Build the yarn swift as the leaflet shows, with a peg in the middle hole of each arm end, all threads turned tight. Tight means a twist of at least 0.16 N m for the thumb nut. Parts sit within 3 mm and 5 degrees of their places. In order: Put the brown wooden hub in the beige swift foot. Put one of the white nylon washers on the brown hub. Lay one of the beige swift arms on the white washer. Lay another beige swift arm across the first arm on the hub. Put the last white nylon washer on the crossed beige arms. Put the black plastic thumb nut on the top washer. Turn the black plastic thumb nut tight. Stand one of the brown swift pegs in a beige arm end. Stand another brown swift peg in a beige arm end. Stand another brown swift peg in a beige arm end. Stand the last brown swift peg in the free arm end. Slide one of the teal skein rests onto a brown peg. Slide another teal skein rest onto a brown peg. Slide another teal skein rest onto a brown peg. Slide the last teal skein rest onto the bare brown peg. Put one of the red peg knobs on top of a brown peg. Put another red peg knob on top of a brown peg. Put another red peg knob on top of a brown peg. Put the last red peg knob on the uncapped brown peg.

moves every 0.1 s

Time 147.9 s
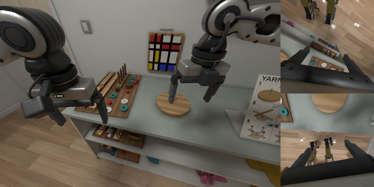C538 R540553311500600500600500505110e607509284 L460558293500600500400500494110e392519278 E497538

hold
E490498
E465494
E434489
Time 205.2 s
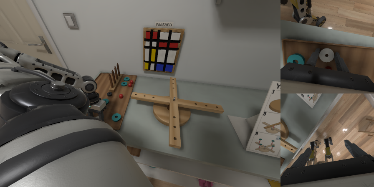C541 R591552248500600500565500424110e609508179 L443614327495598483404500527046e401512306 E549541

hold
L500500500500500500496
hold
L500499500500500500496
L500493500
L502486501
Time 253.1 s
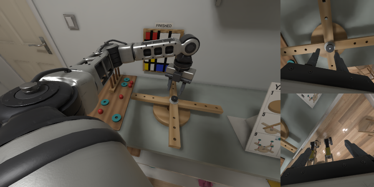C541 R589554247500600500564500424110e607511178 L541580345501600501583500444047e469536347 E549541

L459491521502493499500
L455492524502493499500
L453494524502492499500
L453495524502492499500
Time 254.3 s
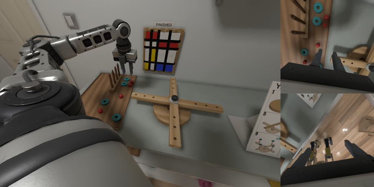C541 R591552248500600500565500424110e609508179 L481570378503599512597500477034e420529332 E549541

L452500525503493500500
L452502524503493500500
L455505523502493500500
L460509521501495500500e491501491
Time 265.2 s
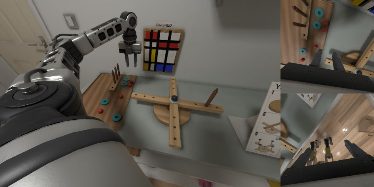C541 R591552248500600500565500424110e609508179 L486565389500600503599500489034e435530341 E549541

L453508526498490500500
L452510526498490500500
L453511526499491500500
L455513525499492501500
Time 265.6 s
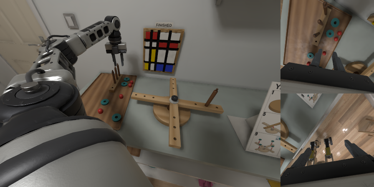C541 R591552248500600500565500424110e609508179 L465570401500600501600500504034e430530339 E549541

L458515523499494501500
L468515518
L481514511
L492510505
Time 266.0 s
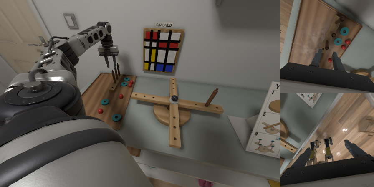C541 R591552248500600500565500424110e609508179 L453575407500600499600500507034e431531339 E549541

hold
L500501500
hold
hold
L501506500
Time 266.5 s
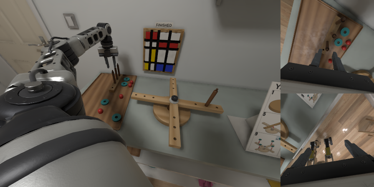C541 R591552248500600500565500424110e609508179 L453577407500600500600500507034e431531339 E549541

L500512500
L500519500
L500523500
L500523500
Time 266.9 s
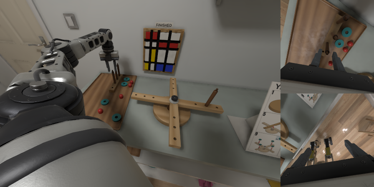C541 R591552248500600500565500424110e609508179 L453584407500600500600500507034e430532339 E549541

L500521500
L500517500
L500512500
L500507500
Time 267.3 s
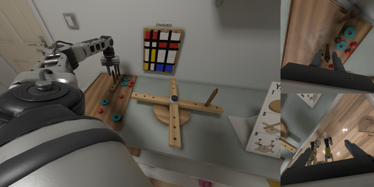C541 R591552248500600500565500424110e609508179 L452592407500600500600500507034e430534339 E549541

L501503500
L501501500
hold
L500500500500500500466
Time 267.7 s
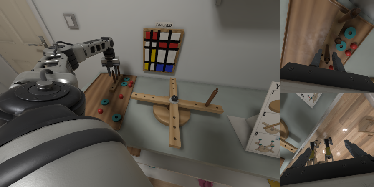C541 R591552248500600500565500424110e609508179 L453593407500600500600500507034e430534339 E549541

hold
hold
hold
L500496500
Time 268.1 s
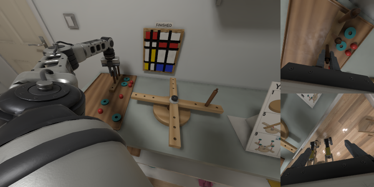C541 R591552248500600500565500424110e609508179 L453593407500600500600500507015e430534339 E549541

L500490500
L500482500
L500476500
L502472497
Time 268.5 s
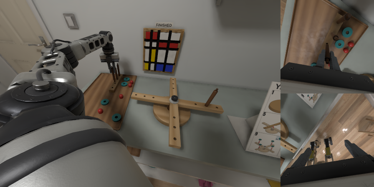C541 R591552248500600500565500424110e609508179 L453584407500600500600500507015e430533339 E549541

L505472493
L511474485
L519477476
L526480468
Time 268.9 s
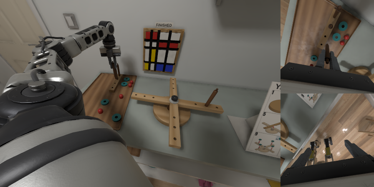C541 R591552248500600500565500424110e609508179 L459573399499600501600501507015e426530337 E549541

L530484462
L532488459
L533490458
L534492457
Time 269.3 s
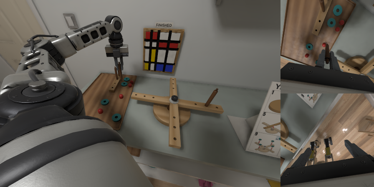C541 R591552248500600500565500424110e609508179 L473567381499600501600501507015e422529333 E549541

L535494457
L535495457
L535496457
L535497457
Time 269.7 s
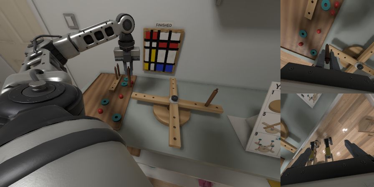C541 R591552248500600500565500424110e609508179 L488565362499600501600501507015e423529335 E549541

L535498457
Re500500499 L534498457e520501512
L534498457
L535498458
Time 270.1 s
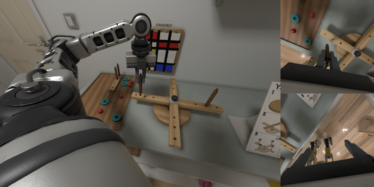C541 R591552248500600500565500424110e609508179 L503564343499600501600501507015e433530340 E549541

L534499458
L534499458
L534499457
Re500500500 L534500457e547495510
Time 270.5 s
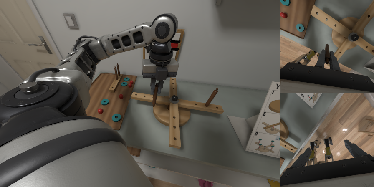C541 R591552248500600500565500424110e609508179 L518564324499600500600501507015e451532347 E549541

Re500500500 L534501458e548489506
L533503459e547488503
L531506462e545487499
L524507470
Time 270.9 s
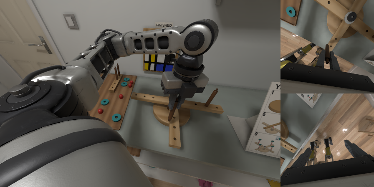C541 R591552248500600500565500424110e609508179 L532566307499600500600501507015e473526348 E549541

L514508481
L507507491
hold
L500501500
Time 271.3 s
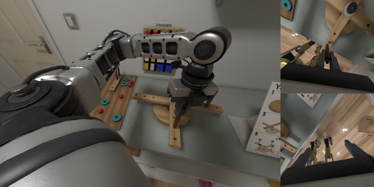C541 R591552248500600500565500424110e609508179 L535568303500600500600500507015e479527347 E549541

hold
hold
L502501502
L504502504
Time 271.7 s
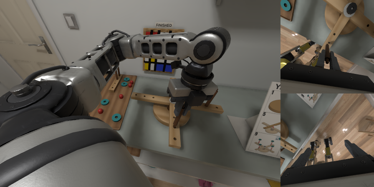C541 R591552248500600500565500424110e609508179 L535568304500600500600500507015e479527347 E549541

L505504505
L504504505
L503504503
L502505501
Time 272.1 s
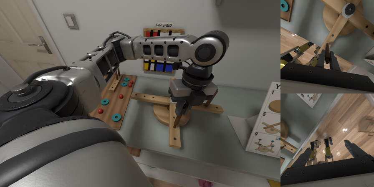C541 R591552248500600500565500424110e609508179 L537570305500600500600500507015e479528347 E549541

L501508500
L500511500
L500511501
L500509500
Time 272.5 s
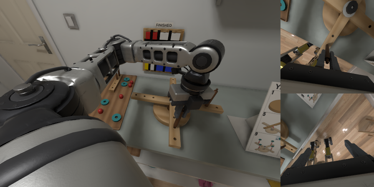C541 R591552248500600500565500424110e609508179 L537575305500600500600500507015e479530347 E549541

L500508500
L500507500
L500504500
hold
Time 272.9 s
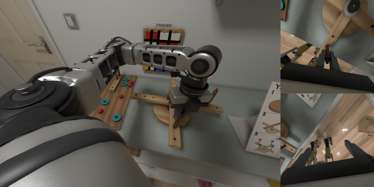C541 R591552248500600500565500424110e609508179 L537577305500600500600500507015e479532347 E549541

hold
L500500500500500500519
hold
hold
hold
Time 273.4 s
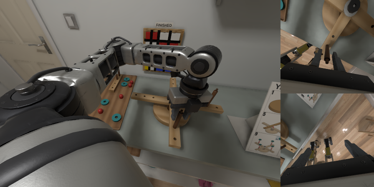C541 R591552248500600500565500424110e609508179 L537577305500600500600500507034e479532347 E549541

L500499500
L500493500
L500487500
L500482500
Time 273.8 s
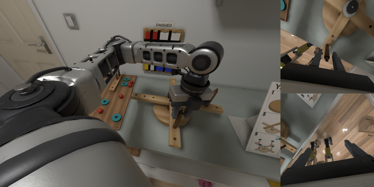C541 R591552248500600500565500424110e609508179 L537574305500600500600500507034e479530347 E549541

L500479500
L500476500
L499476501
L496479505e495487500
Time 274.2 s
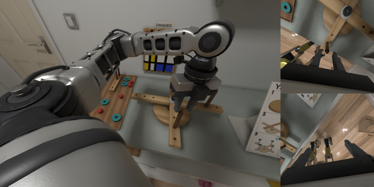C541 R591552248500600500565500424110e609508179 L537564306500600500600500507034e480526347 E549541

L492483511e485483501
L484487523501499500500e472486502
L476491533502499500500e462494502
L471496539503500500500
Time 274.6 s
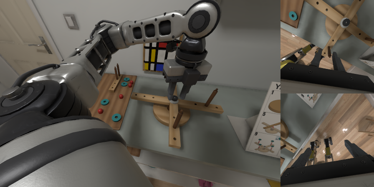C541 R590552248500600500565500424110e609508179 L530558315500600501600500508034e468521348 E549541

L469499542504501500500
L469500544505500501500
L469501544505500501500
L469503544505500500500
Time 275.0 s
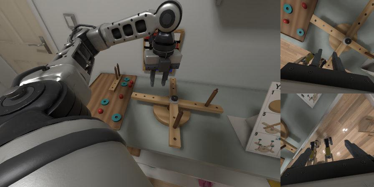C541 R591552248500600500565500424110e609508179 L516558334500600508600500507034e449524346 E549541

L469503543505500501500
L469504543504500501500
L470504543504500500500
L469504543505500500500
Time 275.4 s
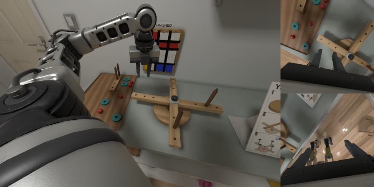C541 R590552248500600500565500424110e609508179 L503560353499599514600500507034e434527341 E549541

L469504543505500501500
L470505543505500501500
L470506543505500500500
L469506543505500500500
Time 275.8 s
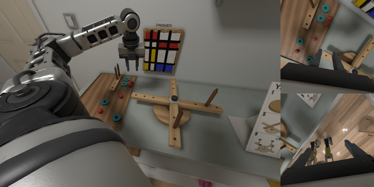C541 R591552248500600500565500424110e609508179 L489562373499598520600500508034e425528336 E549541

L469505543505500501500
L470506543505500501500
L470507543504500500500
L469508543504500500500
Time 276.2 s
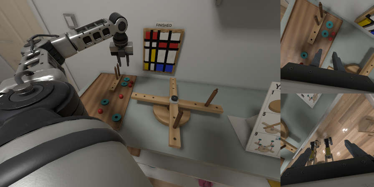C541 R591552248500600500565500424110e609508179 L475565392498596526600500508034e422529333 E549541

L470508543505500500500
L471510542505500500500
L472511542504500500500
L474514538503500500500
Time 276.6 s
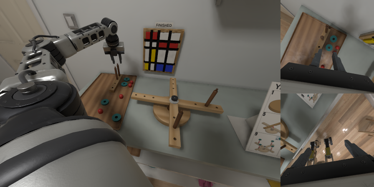C541 R591552248500600500565500424110e609508179 L462569411498595532600500508034e423529334 E549541

L478516533
L486515522502500500500
L494512511
L499507503
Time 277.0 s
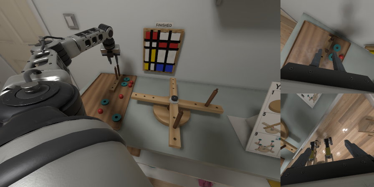C541 R591552248500600500565500424110e609508179 L454575421498594534600500508034e426530336 E549541

L501502501500500500500
hold
L501500500
L501501500
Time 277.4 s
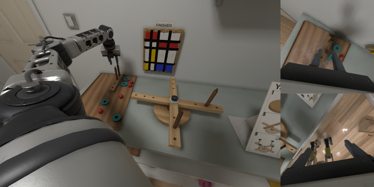C541 R591552248500600500565500424110e609508179 L455576421498594534600500508034e426530337 E549541

L501506500
L501512499
L501518499
L500522500
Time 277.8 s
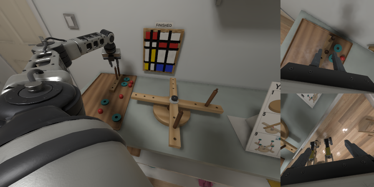C541 R591552248500600500565500424110e609508179 L455582421498594534600500508034e426531336 E549541

L500524500
L500522500
L500517500
L500512500
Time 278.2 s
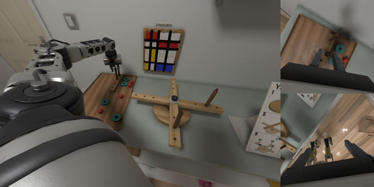C541 R591552248500600500565500424110e609508179 L455591421498594534600500508034e426532337 E549541

L500507500
L500503500
L500501500
L500500500500500500466
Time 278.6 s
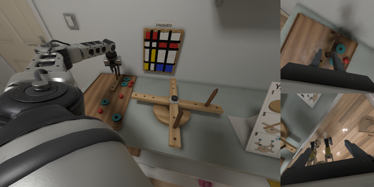C541 R591552248500600500565500424110e609508179 L455592421498594534600500508034e427532337 E549541

hold
hold
hold
L501499500
L500494500
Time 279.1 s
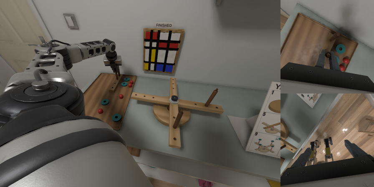C541 R591552248500600500565500424110e609508179 L455592421498594534600500508015e427532337 E549541

L500488500
L500482500
L502478499
L510477496
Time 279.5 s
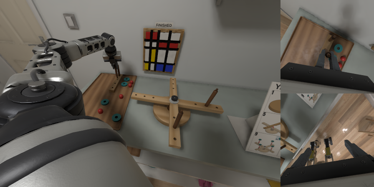C541 R591552248500600500565500424110e609508179 L456583420498594534600500508015e426531336 E549541

L519479492500501500500
L532481487500502500500
L541483483500502500500
L546485482500502500500
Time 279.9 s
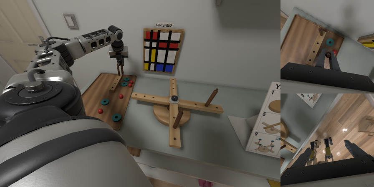C541 R591552248500600500565500424110e609508179 L471575414499594535600500505015e428531337 E549541

L547488481499503500500
L547490480500503500500
L547491480500503500500
L547491481e521498511
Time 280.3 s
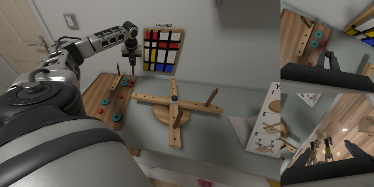C541 R591552248500600500565500424110e609508179 L489571407500594535600500501015e435531341 E549541

L547492481499503500500e525497510
L547493480500503500500e528498511
L547494480500503500500
L547493480500503500500
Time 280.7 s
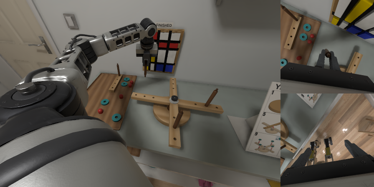C541 R591552248500600500565500424110e609508179 L512567397501594534600500497015e447531346 E549541

L548493480500503500500
L548495480500503500500
L547496481500503499500
L547496481500502499500
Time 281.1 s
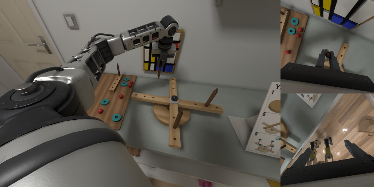C541 R590552248500600500565500424110e609508179 L533565388503594534600500492015e463530348 E549541

L547497480500502500500
L545500481500502500500e539496498
L539503484e533496496
L526506489
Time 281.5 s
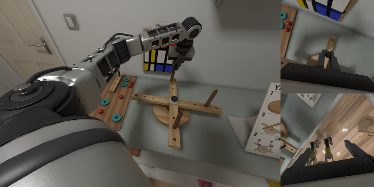C541 R589555247500600500565500424110e608510178 L551568378503594534600500490015e479531346 E549541

L514508494
L505506498
L501502500
hold
hold
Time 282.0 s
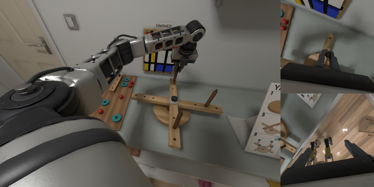C541 R589555247500600500564500424110e608510177 L553570378504594534600500490015e482532345 E549541

L501500502
L501501504
L502502506
L502503507
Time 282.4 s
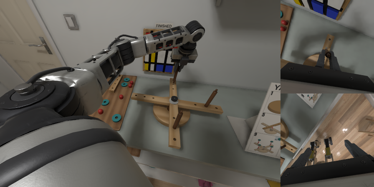C541 R589555247500600500564500424110e608510177 L554570380504594534600500490015e483532345 E549541

L502503506
L501504505
L501504503
L500504502
